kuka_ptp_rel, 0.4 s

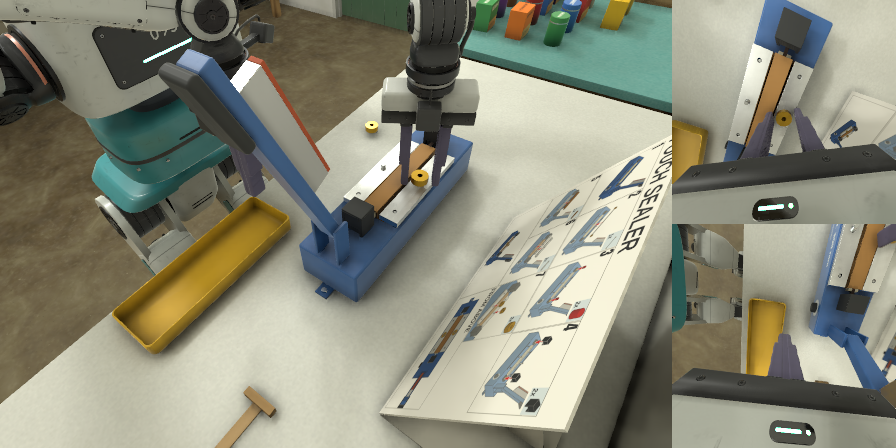R joints 136 18 -120 106 -49 70 -25, 383 -57 955, 0 0 -100, 100 7 0, 0. L joints 115 26 -117 79 115 -80 -11, 534 162 902, 0 0 -100, 83 56 0, 39. Torso joints 269. Camera 804 -300 1385, -48 46 -75, 74 67 -6

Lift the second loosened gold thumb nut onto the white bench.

R: GRIP(0.4)
L: PTP_REL {A1 -2.15, A2 0.99, A3 3.63, A4 0.20, A5 -2.82, A6 -1.95, A7 -42.23}
